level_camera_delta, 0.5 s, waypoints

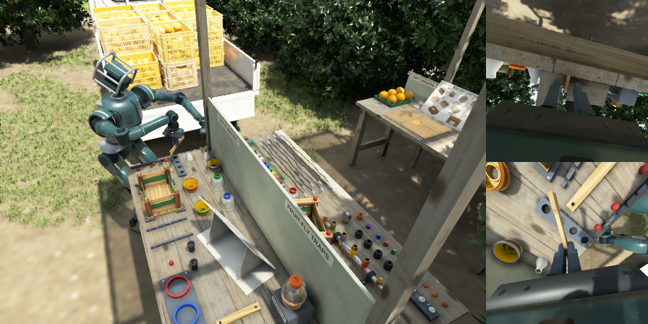R -430 1120 1643, -2 100 1, -97 -2 23, 5. L -229 1278 1924, 40 31 -86, 91 0 42, 26. Base. Camera 1297, 0 61 79, 100 0 0

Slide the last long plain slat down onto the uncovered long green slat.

R500500500500500500495 L508503482 B500500500
